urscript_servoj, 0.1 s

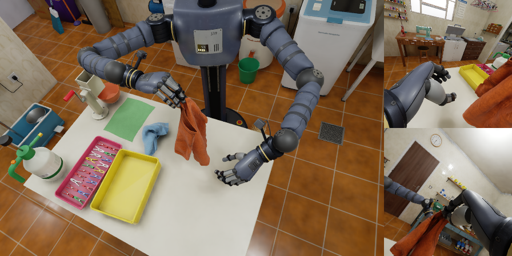R joints 95 53 -73 102 136 -30 -35, 543 -56 1356, 27 69 -67, 23 63 74, 0, tips 15 43 123, 22 48 125, 7 51 126, -13 47 121, -27 49 110. L joints 74 33 -65 66 116 -50 7, 673 65 1145, -22 -73 -64, -91 39 -13, 41, tips 15 -19 125, 21 -75 125, 4 -75 126, -13 -75 122, -28 -77 109. Torso joints 776. Base. Camera 973 74 1879, -52 -15 -84, -8 99 -12
servoj([1.6654, 0.9237, -1.2797, 1.7862, 2.3657, -0.5284, -0.6174]) # right
rq_move(255) # right
set_thumb([0.015, 0.043, 0.123]) # right
set_index([0.022, 0.048, 0.125]) # right
set_middle([0.007, 0.051, 0.126]) # right
set_ring([-0.013, 0.047, 0.121]) # right
set_little([-0.027, 0.049, 0.110]) # right
servoj([1.2904, 0.5728, -1.1335, 1.1551, 2.0179, -0.8700, 0.1160]) # left
rq_move(146) # left
set_thumb([0.015, -0.019, 0.125]) # left
set_index([0.021, -0.075, 0.125]) # left
set_middle([0.004, -0.075, 0.126]) # left
set_ring([-0.013, -0.075, 0.122]) # left
set_little([-0.028, -0.077, 0.109]) # left
set_torso([0.776])
set_base([0.000, 0.000, 0.0000])

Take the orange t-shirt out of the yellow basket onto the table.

set_thumb([0.020, 0.074, 0.106]) # right
set_index([0.019, 0.030, 0.115]) # right
set_middle([0.005, 0.039, 0.120]) # right
set_ring([-0.013, 0.047, 0.122]) # right
servoj([1.2494, 0.5622, -1.0777, 1.1368, 2.1060, -0.8985, 0.1299]) # left
set_middle([0.004, -0.075, 0.125]) # left
set_ring([-0.012, -0.076, 0.122]) # left
set_little([-0.028, -0.078, 0.109]) # left
set_base([0.000, 0.000, -0.0001])
